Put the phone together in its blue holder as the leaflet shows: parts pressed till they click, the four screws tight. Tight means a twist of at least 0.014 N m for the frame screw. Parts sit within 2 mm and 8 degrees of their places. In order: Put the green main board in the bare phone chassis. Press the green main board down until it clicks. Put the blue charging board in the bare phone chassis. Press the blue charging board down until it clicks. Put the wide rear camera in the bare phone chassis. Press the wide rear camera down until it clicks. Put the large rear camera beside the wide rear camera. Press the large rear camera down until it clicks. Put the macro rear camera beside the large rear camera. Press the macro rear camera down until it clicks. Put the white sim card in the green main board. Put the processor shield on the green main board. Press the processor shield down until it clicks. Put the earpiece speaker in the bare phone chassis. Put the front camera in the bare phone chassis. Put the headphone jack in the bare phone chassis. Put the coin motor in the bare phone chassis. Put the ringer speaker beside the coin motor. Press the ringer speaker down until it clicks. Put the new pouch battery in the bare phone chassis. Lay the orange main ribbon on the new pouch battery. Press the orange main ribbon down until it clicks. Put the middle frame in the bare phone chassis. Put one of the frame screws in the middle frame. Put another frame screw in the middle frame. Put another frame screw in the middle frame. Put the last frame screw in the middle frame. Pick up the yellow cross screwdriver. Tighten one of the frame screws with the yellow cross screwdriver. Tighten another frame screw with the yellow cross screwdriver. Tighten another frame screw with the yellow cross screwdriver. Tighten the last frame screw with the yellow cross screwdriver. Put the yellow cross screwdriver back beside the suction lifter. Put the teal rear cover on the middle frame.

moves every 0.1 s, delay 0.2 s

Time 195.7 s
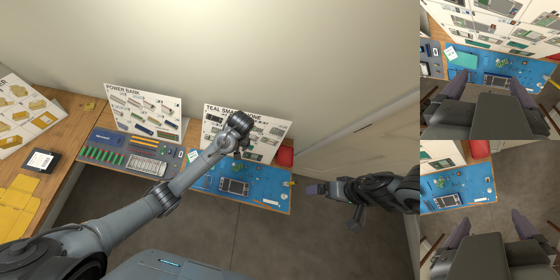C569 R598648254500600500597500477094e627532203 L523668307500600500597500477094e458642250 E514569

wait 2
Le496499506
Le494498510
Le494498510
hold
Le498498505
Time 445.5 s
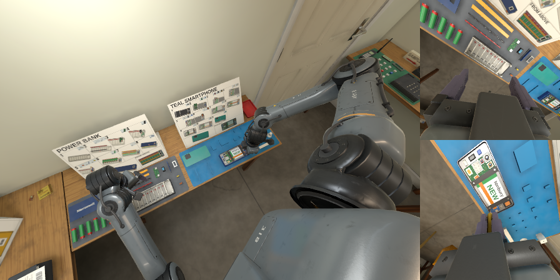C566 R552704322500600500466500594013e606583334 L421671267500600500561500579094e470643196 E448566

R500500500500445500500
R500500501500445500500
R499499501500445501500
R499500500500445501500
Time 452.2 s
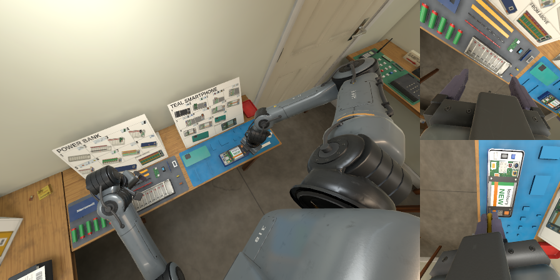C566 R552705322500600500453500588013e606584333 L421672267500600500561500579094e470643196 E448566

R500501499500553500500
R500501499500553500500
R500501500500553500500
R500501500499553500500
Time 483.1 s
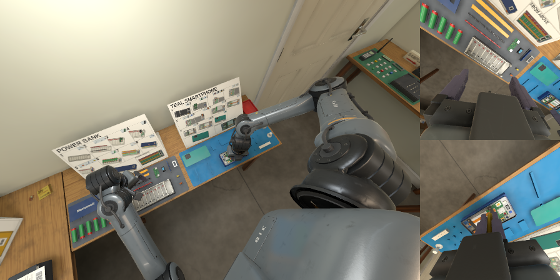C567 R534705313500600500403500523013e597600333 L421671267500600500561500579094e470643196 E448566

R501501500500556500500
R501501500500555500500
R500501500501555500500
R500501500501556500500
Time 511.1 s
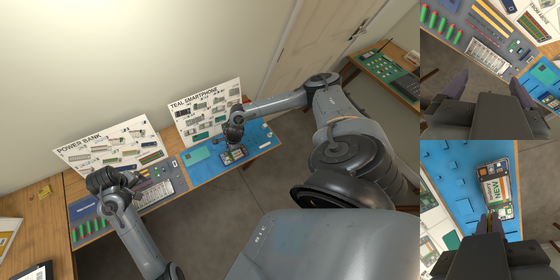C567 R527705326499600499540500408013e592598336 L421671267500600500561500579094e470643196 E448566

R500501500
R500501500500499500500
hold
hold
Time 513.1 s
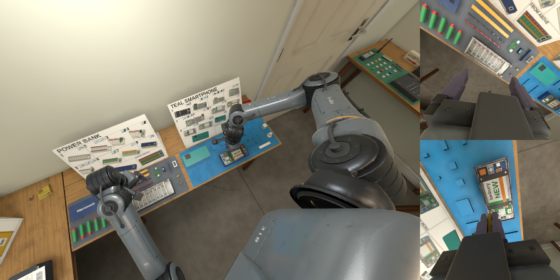C566 R527705326500600500539500408013e591598336 L421672267500600500561500579094e470643196 E448566

R500498500
R500497500
R500496500
hold
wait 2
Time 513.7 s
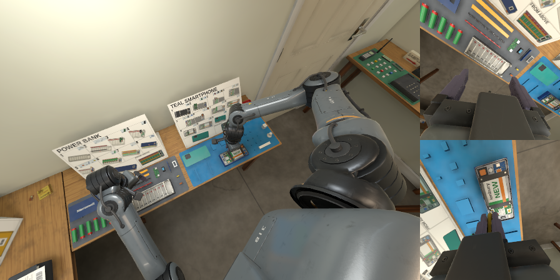C566 R527704326500600500539500408013e591597337 L421672267500600500561500579094e470643196 E448566

R501497499500501500500
R503495498500503500500
R505498497500504500500
R505501496500505500500
R503502497
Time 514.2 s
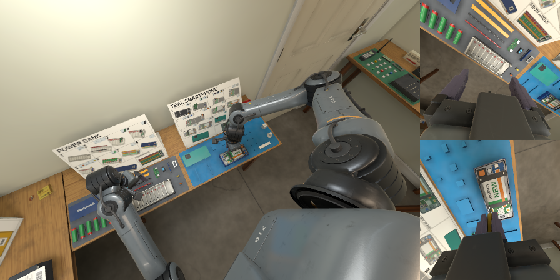C567 R528702325500600500535500406013e592596337 L421672267500600500561500579094e470643196 E448566

hold
hold
hold
hold
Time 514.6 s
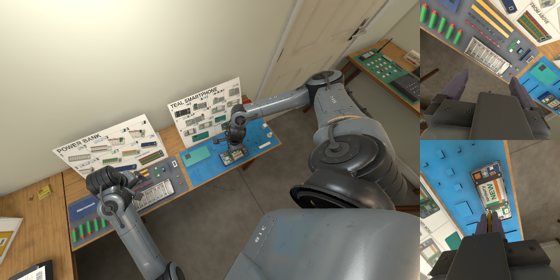C567 R529703324500600500532500405013e592596336 L421672267500600500561500579094e470643196 E448566

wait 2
R499500501500494500500
R499500501500488500500
R498501502500484500500
R497501502500481500500
R497501502500480500500
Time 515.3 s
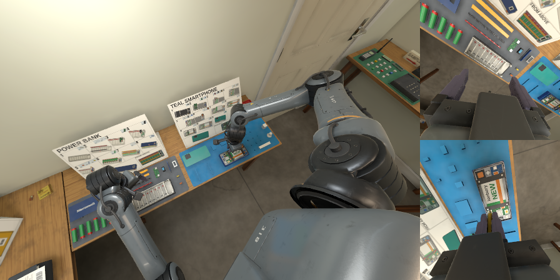C567 R529703325500600500544500410013e592596337 L421672267500600500561500579094e470643196 E448566

R497501502500481500500
R497502501500487500500
R498503501500493500500
R500504501500497500500
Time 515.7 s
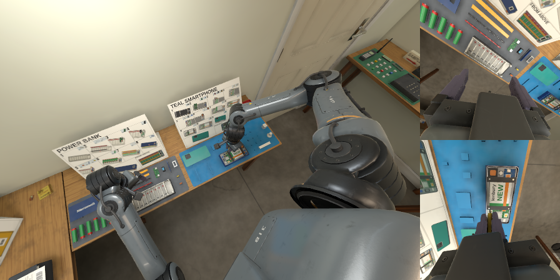C566 R528704325500600500567500426013e591597337 L421672267500600500561500579094e470643196 E448566

R501503500
hold
R500502499500500500500
hold
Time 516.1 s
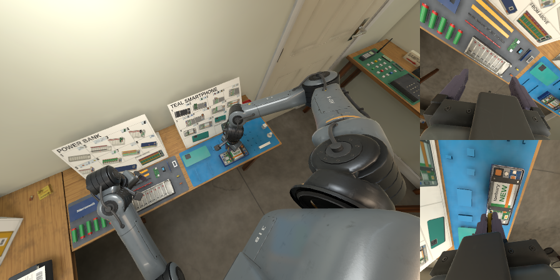C566 R527705326500600500571500429013e590597337 L421672267500600500561500579094e470643196 E448566

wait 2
R500500500
R500499500500503500500
R500498500500516500500
R501499500500527500500
R500500500500523500500
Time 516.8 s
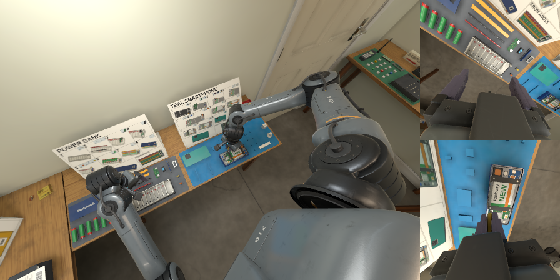C567 R527704326500600500558500419013e590597337 L421672267500600500561500579094e470643196 E448566

R500500500500514500500
R500502500500506500500
R500503500
hold
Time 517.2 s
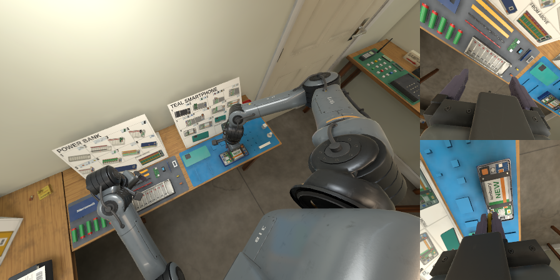C567 R527704326500600500542500409013e591598336 L421672267500600500561500579094e470643196 E448566

hold
hold
R500501500500514500500
R500501500500529500500
R500501500500541500500
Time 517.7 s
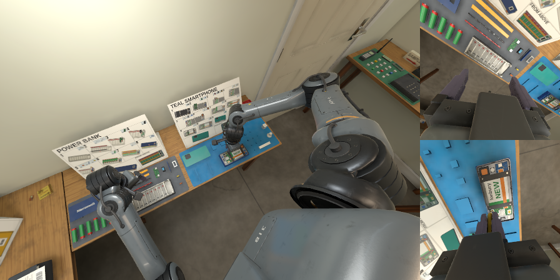C566 R527705326500600500534500406013e591598336 L421672267500600500561500579094e470643196 E448566

R500501500500549500500
R500501500500553500500
R500501500500554500500
R500501500500553500500
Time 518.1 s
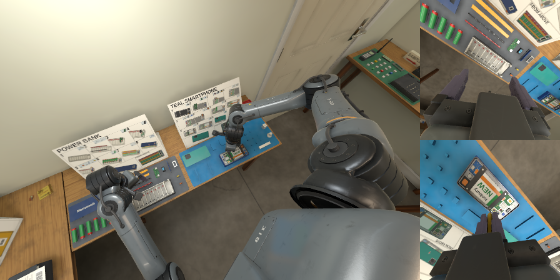C566 R527705326500600500466500406013e592600335 L421672267500600500561500579094e470643196 E448566

R500501500500553500500
R501501500500554500500
R501501500500554500500
R501501500500553499500
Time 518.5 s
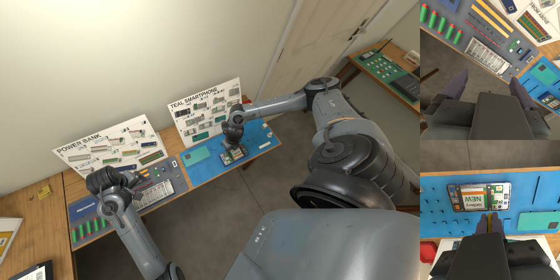C566 R527705326500600500408500460013e593601334 L421672267500600500561500579094e470643196 E448566

R500501500500553499500
R501501500500554500500e501502499
R501501500501554500500
R501501500500553500500
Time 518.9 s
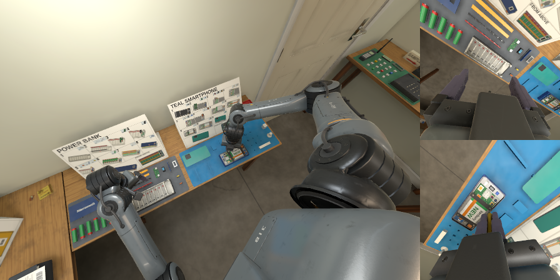C566 R528705326500600500413500549013e594602333 L421672267500600500561500579094e470644196 E448566

R500501500500553500500
R500501500500554500500
R500501499500554499500
R500501499500553500500
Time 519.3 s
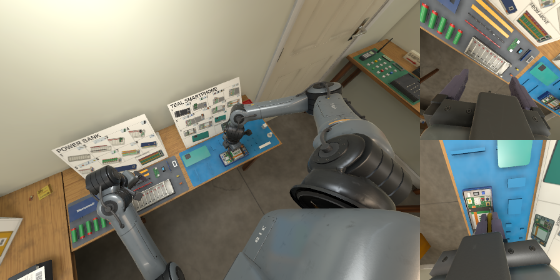C566 R528704326500600500466500594013e595604332 L421671267500600500561500579094e470643196 E448566

R500501499500553500500
R500501500500553500500
R500501500500553500500
R500501500500554500500
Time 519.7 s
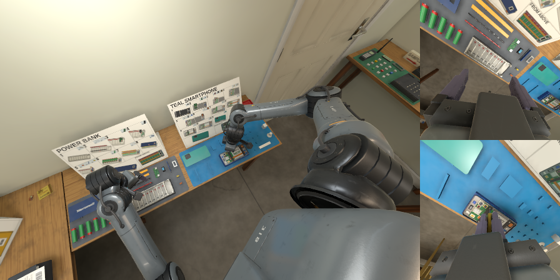C566 R528704326500600500544500590013e596606330 L421671267500600500561500579094e470643196 E448566

R500501500500552500500
R500500500500546500500
R500500500500538500500
hold
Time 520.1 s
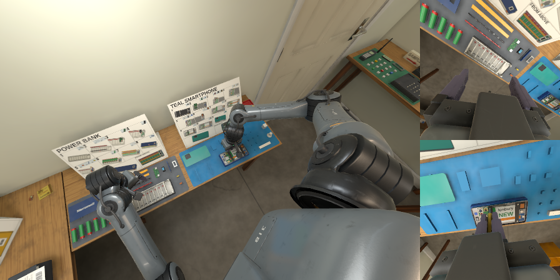C566 R527704326500600500594500533013e596609328 L421671267500600500561500579094e470643196 E448566

R500500500500502500500
R500498500
R500497500500496500500
R500498500500485500500
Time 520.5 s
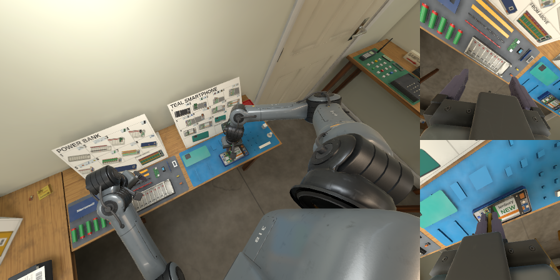C566 R527704325500600500598500519013e597609327 L421671267500600500561500579094e470643196 E448566

R500499500500472500500
R500500500500459500500
R501500500500450500500e498491506
R501500501500446500500
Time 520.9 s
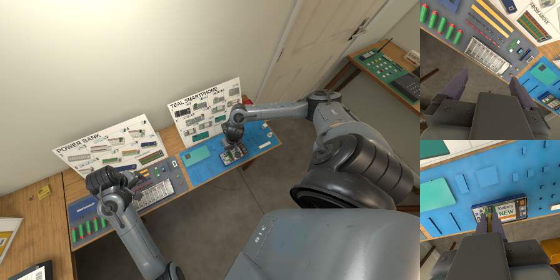C567 R528704325500600500583500556013e596608328 L421671267500600500561500579094e470643196 E448566

R500500501500445500500
R500500500500445500500
R500499500500445500500
R500499501500445500500
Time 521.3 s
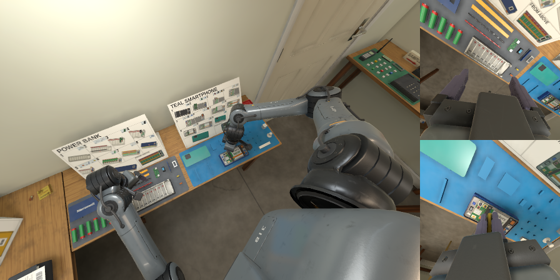C566 R528704326500600500515500599013e595605331 L421672267500600500561500579094e470643196 E448566

R500500501500445500500
R499500500500445500500
R500500500500445500500
R500500500500445500500
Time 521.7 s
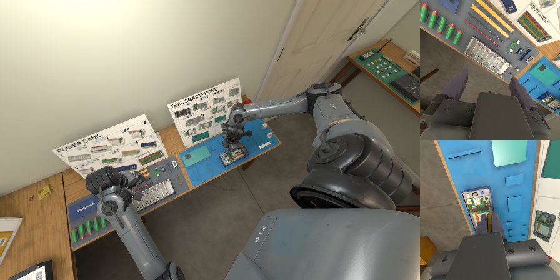C566 R528704326500600500436500577013e594603332 L421672267500600500561500579094e470643196 E448566

R500500500500445500500
R499500500500445500500
R499500500500445500500
R499500501500445500500
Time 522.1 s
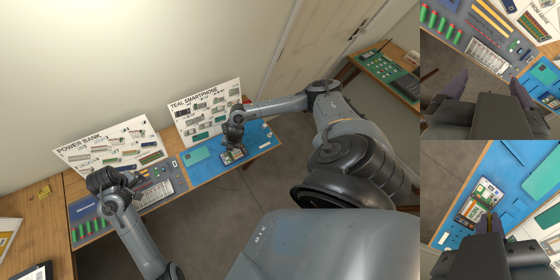C566 R527704326500600500400500494013e593602333 L421672267500600500561500579094e470643196 E448566

R500500500500445500500
R500500500500445500500
R500500499500445500500
R499500499500445500500
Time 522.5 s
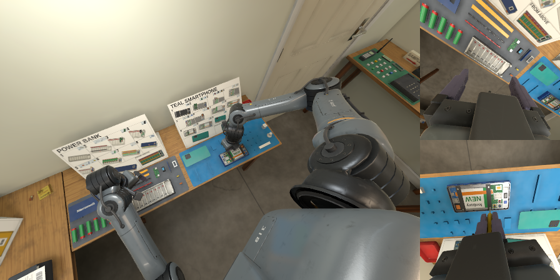C566 R527704326500600500438500421013e593600335 L421672267500600500561500579094e470643196 E448566

R500500500499447500500
R500500500499452500500
R500500500500461500500
R500500500500479500500
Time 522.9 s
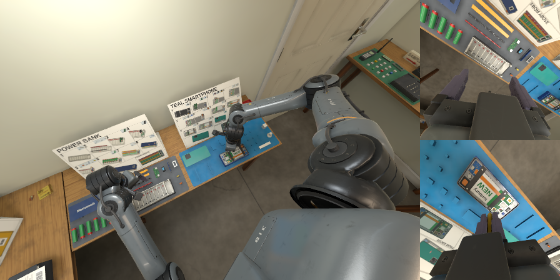C567 R527704326500600500502500400013e592599336 L421672267500600500561500579094e470643196 E448566

R500501500500496500500
R500502500
R500503500
hold
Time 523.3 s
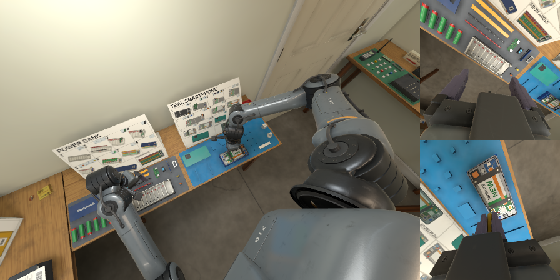C566 R527705326500600500519500402013e591599336 L421672267500600500561500579094e470643196 E448566

hold
hold
R500501500500514500500
R500501500500530500500
R500501500501543500500
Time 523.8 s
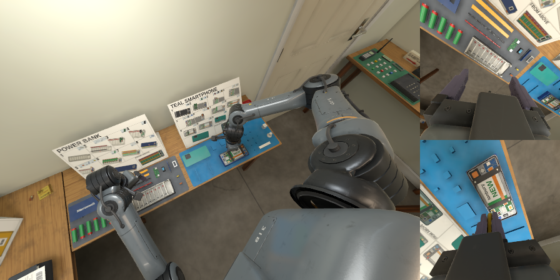C566 R527705326500600500516500401013e591599336 L421672267500600500561500579094e470643196 E448566

R500501500501551500500
R500501500500555500500e501501499
R501501500500556500500
R501501500500556500500
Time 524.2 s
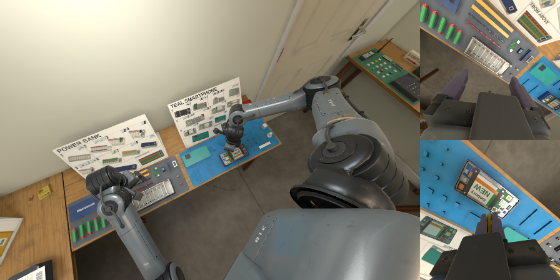C566 R527705326500600500451500413013e592600335 L421672267500600500561500579094e470643196 E448566

R501501500500556500500
R501501500500555500500
R501501500500555500500
R501501500500555499500
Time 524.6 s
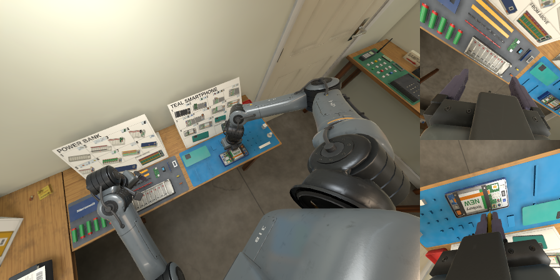C566 R527705326500600500402500479013e593601334 L421672267500600500561500579094e470643196 E448566

R500501500500555499500
R501501500500556500500
R501501500500556500500
R501501500500555500500
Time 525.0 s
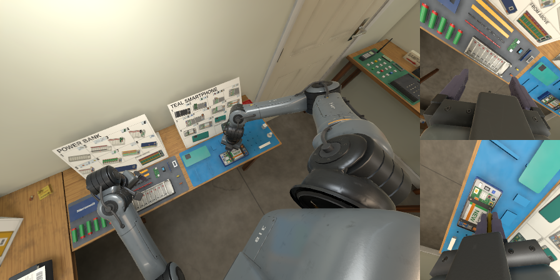C566 R528705326500600500426500568013e594604332 L421672267500600500561500579094e470643196 E448566

R500501499500555500500
R500501499500555500500
R500501499500555500500
R500501500500555500500
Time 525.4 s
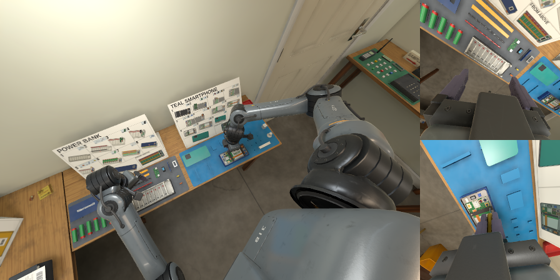C566 R528705326500600500491500600013e596606330 L421672267500600500561500579094e470643196 E448566

R500501500500556500500e501504498
R500501500500556500500
R500501500500554500500
R500501500500548500500
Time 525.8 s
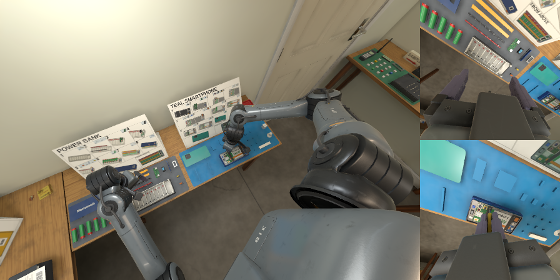C567 R528705326500600500569500573013e596608329 L421672267500600500561500579094e470644196 E448566

R500500500500539500500
R500500500500520500500
R500500500500502500500
R500498500
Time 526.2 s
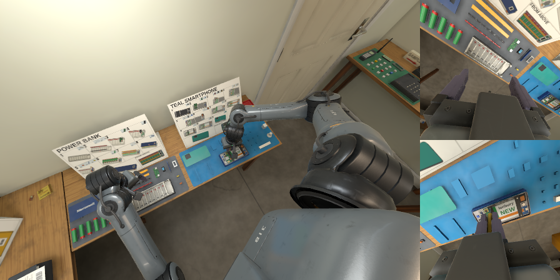C566 R527705325500600500599500516013e597610327 L421671267500600500561500579094e470643196 E448566

R500497500500496500500
R500498500500486500500
R500499500500472500500
R500500500500459500500
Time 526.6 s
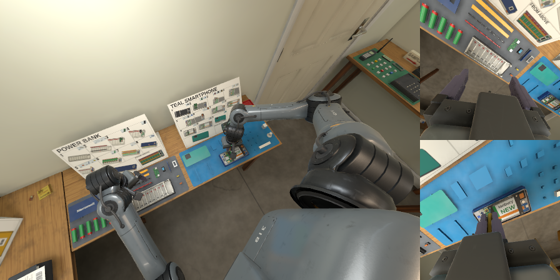C566 R528704325500600500597500522013e597609328 L421671267500600500561500579094e470643196 E448566

R501500500500449500500
R501500501500446500500
R500500501500445500500
R500500500500445500500
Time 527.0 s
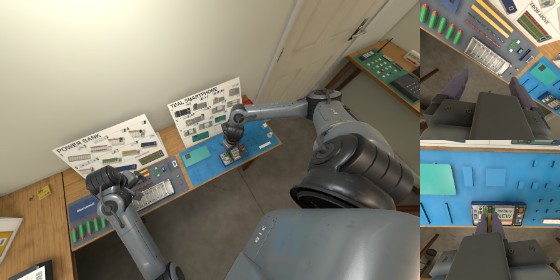C566 R528704325500600500563500578013e596607329 L421671267500600500561500579094e470643196 E448566

R500500500500445500500
R500500501500445500500
R500500501500445500500
R500500500500445500500
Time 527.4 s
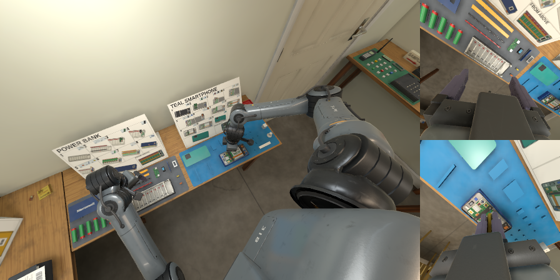C567 R528704326500600500485500599013e595605331 L421671267500600500561500579094e470643196 E448566

R499499500500445500500
R500500500500445500500
R500500501500445500500
R500500500500445500500
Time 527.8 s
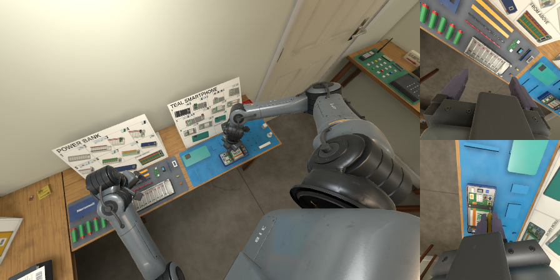C566 R528704326500600500416500554013e594603333 L421671267500600500561500579094e470643196 E448566

R499499500500445500500
R499500500500445500500
R499500500500445500500
R500500500500446500500
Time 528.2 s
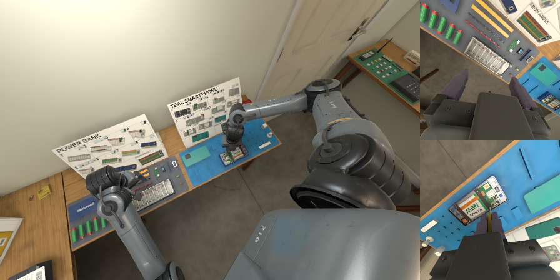C566 R527704326500600500404500474013e593601334 L421671267500600500561500579094e470643196 E448566

R500500500500445500500
R500500499500445500500
R500500499500446500500
R500500500499452500500
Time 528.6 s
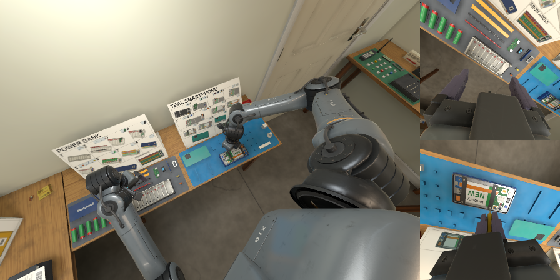C567 R527704326500600500455500411013e592600335 L421671267500600500561500579094e470643196 E448566

R500500500499461500500
R500500500500479500500
R500501500500496500500
R500502500
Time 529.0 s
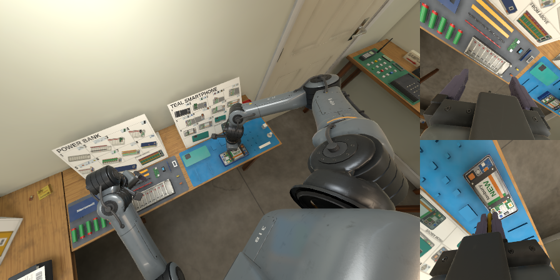C567 R527704326500600500518500402013e592599336 L421671267500600500561500579094e470643196 E448566

R500502500
R500502500
hold
hold
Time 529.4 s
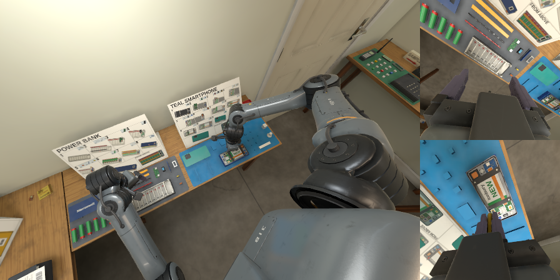C566 R527704326500600499518499402013e592599336 L421671267500600500561500579094e470643196 E448566

R500501500501502500500
R499501500
R499501500500499500500
R499501501500497501500
R499501500500500501500
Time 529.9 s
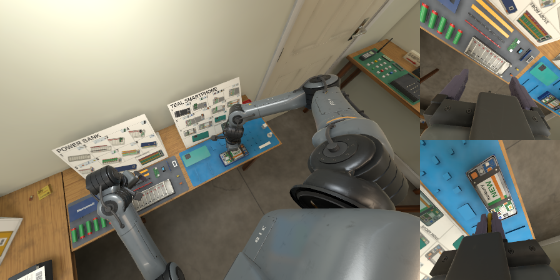C567 R527704326501600500518500402013e591599336 L421671267500600500561500579094e470643196 E448566

R499501500500503500500
R498500500500501500500
R499500500500497500500
R499500500500499500500
